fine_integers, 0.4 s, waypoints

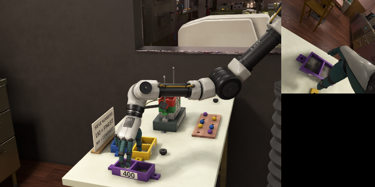R 586 -304 829, 0 0 -100, 73 68 0, 96, tips 15 -12 123, 23 102 125, 6 105 126, -10 41 66, -21 39 60. Base. Camera 921 629 1375, -36 -88 -31, -92 39 -5
58633,-30352,82900,12580,28772,54,9600,1493,-1174,12310,2305,10209,12546,590,10548,12552,-1017,4070,6556,-2149,3907,5960,0,0,0

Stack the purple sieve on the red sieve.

58648,-30393,81010,12582,28776,47,8604,1492,-285,12405,2419,9922,12544,595,10123,12558,-1022,4070,6528,-2077,3932,5898,-4,-4,1
